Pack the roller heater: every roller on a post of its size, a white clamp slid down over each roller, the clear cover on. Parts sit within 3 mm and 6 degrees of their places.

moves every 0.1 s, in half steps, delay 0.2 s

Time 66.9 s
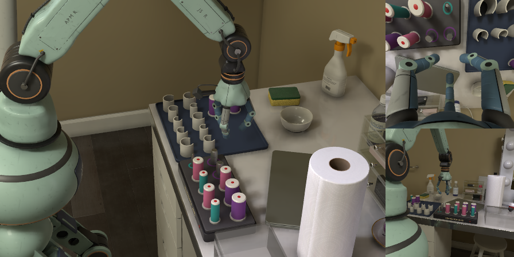C536 R524745586500600499535501594046t500469647i527515647m473516647e461623575

R516500622
R516500622
R514502623
R516506622
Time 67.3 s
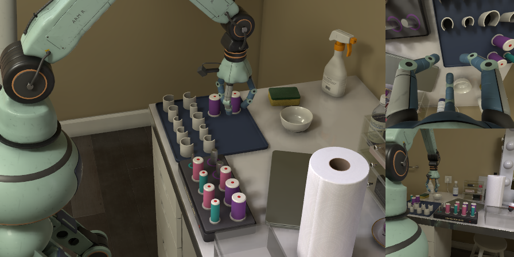C536 R527744613500600499535501594046t500469647i527515647m473516647e463627587

R516510622
R515520620
R514532611
R511544583
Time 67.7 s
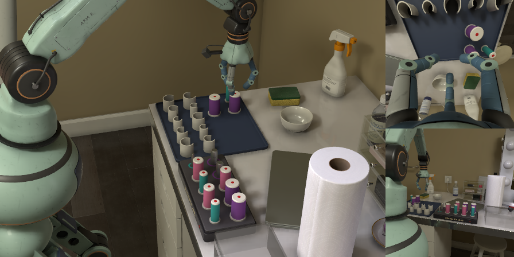C536 R530746640500600499535501594046t500469647i527515647m473516647e466637600

R506550552
R503536524
R501516506
R500504500
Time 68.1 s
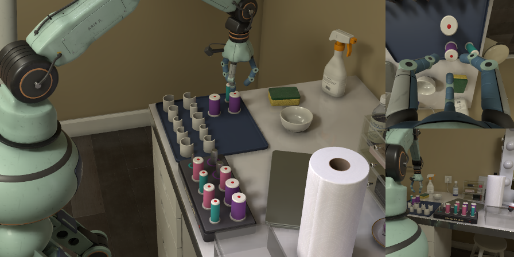C536 R532755656499600500535501594046t500469647i527515647m473516647e470650611

hold
hold
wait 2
R499516498
R497534499
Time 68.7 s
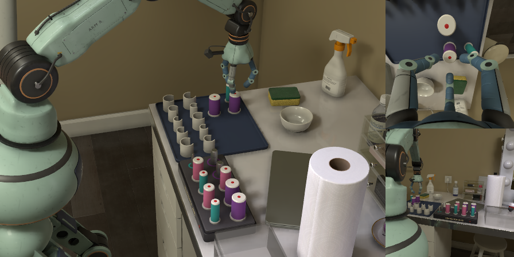C536 R532756656500600500535500594046t500469647i527515647m473516647e471651612

R498546501
R498550501t500506500i495497500m504497500
R500540500
R500522500t500506500i495497500m504497500
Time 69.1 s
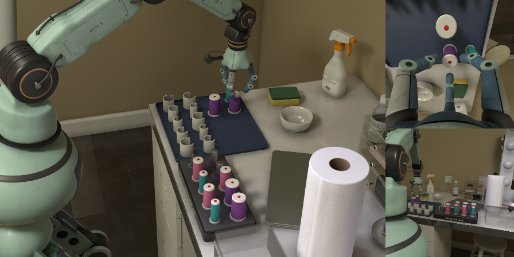C536 R532762656500600500535500594046t500469647i527515647m473516647e472655612

R500506500t500506500i495497500m505498500
R500502500t500506500i495497500m505498500
Rt500501500i499500500m505498500
Rt500503498i496498498m503498498
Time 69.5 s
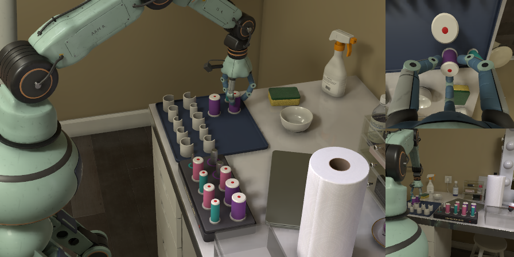C536 R532768656500600500535500594034t500475647i522512647m478513647e473658613

Rt500507496i491495495m507495496
Rt500510496i488493494m509494495
R500498500i489494495
R500484500t500508497i490494496
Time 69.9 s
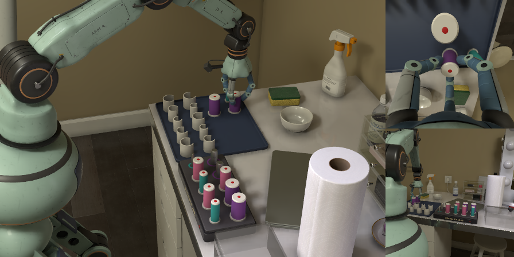C536 R532768656500600500535500594030t500477646i520512647m480512646e473658613

R500466496
R496438482
R492422460
R488424430
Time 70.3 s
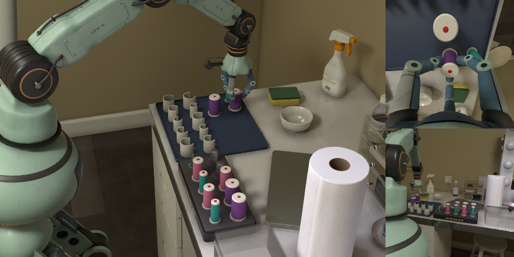C536 R532765656500600500535500594029t500478646i520511646m480512646e472655613

R484440404
R482456389
R480470383t500510497i488492495m511493495
R480482383t500511496i487492494m513493494
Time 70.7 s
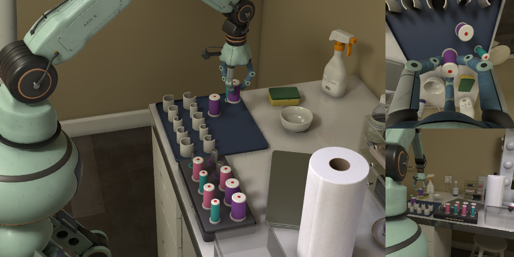C536 R529749642500600501535499594029t500478646i520511646m480512646e467639603

R480488383i486491494m514492494
R479492381t500509496i488493494m511493495
R479496381t500511496i486492494m512492495
R479498381t500511495i486492493m513492494
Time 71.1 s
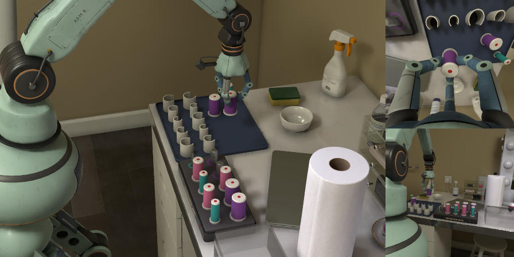C536 R525745616500600501535499594029t500478647i520511646m480512646e462628590

R479500381
R479500381
R481500385
R484502404
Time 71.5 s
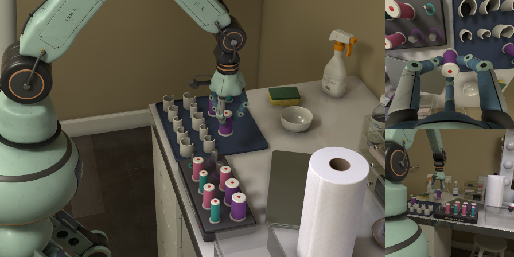C536 R521744590500600501535499594029t500478646i520511646m480512646e459622578

R488506430
R492506460t500509497i488493495m511493495
R497506488t500507497i490494496m509494496
hold
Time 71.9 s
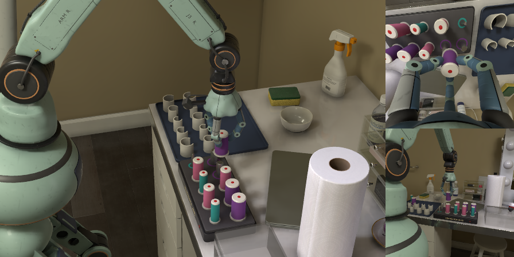C536 R517745569500600501535499594029t500478646i520511646m480512646e457619569

Rt500508497
R500500500
hold
hold
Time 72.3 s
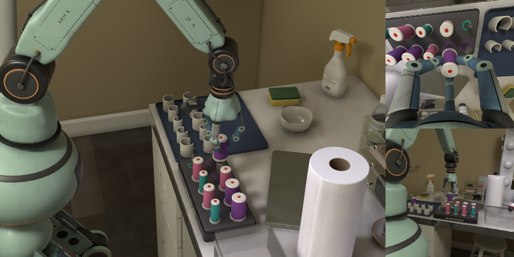C536 R517746567500600500535500594029t500478647i520511647m480512646e457620569

R501508497
R500516496
R499524498
R500530500
R500538500
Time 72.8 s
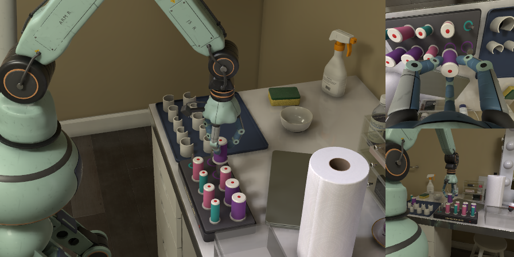C536 R517748567500600500535500594029t500478647i520511647m480512646e458620569

R500544500
R500540500
R500532500
R500520500
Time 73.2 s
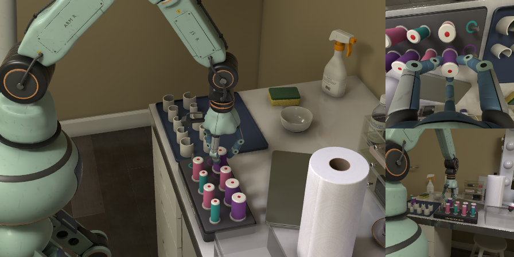C536 R517757567500600500535500594029t500478647i520511647m480512646e463625569

R500510500
hold
hold
Rt500506498i492495497m507495497
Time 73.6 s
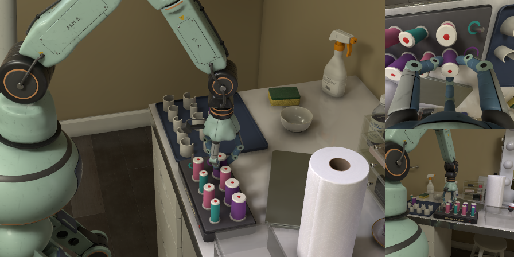C536 R517760567500600500535500594029t500478647i520511647m480512646e466627569

R501498502t500502499i497498499m503498499
R501496502t500499500i501501500m499501500
R503492501t500497500i503502500m497502500
R500480500t500495500i504503500m496503500
R499464503t500493500i506503500m494503500
R501442518i504502500m496502500
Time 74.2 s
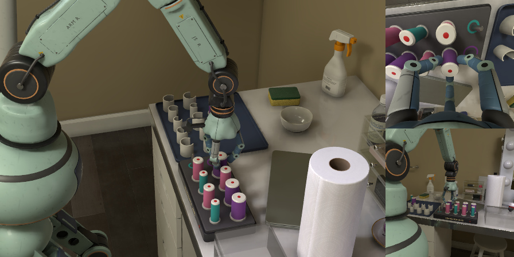C536 R517759567500600500535500594034t500475647i522512647m478513646e466627569

R505430539t500502500i499500500m501499500
R509448576t500507499i493496498m506496499
R513476609t500505500i495498500m504498500
R517492623t500502499i497499499
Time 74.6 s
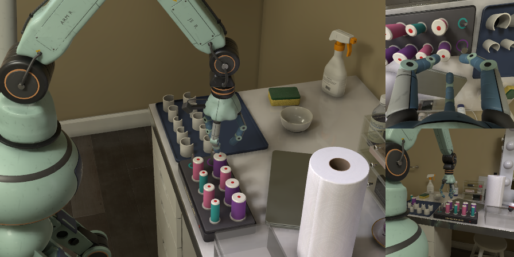C536 R518747573500600500535500594041t500471647i525514647m475514646e459621571

R516496626t500505498i493496498m506497498
R513498625t500502499i497498499m502498499
R515498624t500506498i493496497m507496497
R515500624t500498501i503502501m498501501
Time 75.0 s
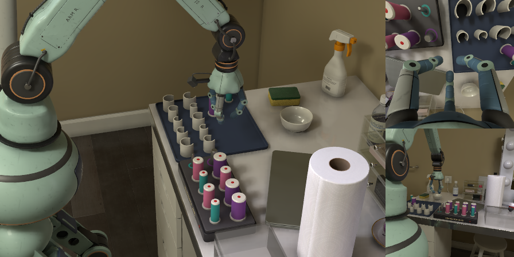C536 R521745600500600499535501594028t500478645i518511645m481511645e459622581

R515502624i504502502
R515502624m496502502
R515502624
R514504623
